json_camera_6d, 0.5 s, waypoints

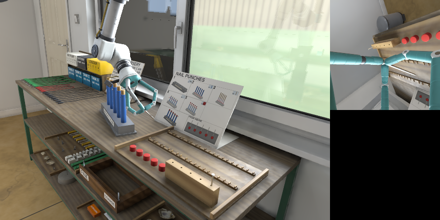R -65 20 848, 42 84 -35, 29 24 93, 3, tips 0 -11 167, 6 3 167, -6 3 167. Base. Camera 509, 4 -94 -34
{"arm": {"position": [-0.065, 0.020, 0.848], "rotation": [-0.858, 0.494, 0.139, 0.289, 0.240, 0.927], "gripper": 0.003, "thumb": [0.000, -0.011, 0.167], "index": [0.006, 0.003, 0.167], "middle": [-0.006, 0.003, 0.167]}, "base": [0.000, 0.000, 0.000]}

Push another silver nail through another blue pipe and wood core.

{"arm": {"position": [-0.198, -0.048, 0.975], "rotation": [-0.744, 0.214, 0.633, 0.595, -0.218, 0.773], "gripper": 0.000, "thumb": [0.000, -0.010, 0.166], "index": [0.000, 0.002, 0.164], "middle": [0.000, 0.002, 0.164]}, "base": [0.000, 0.000, 0.000]}
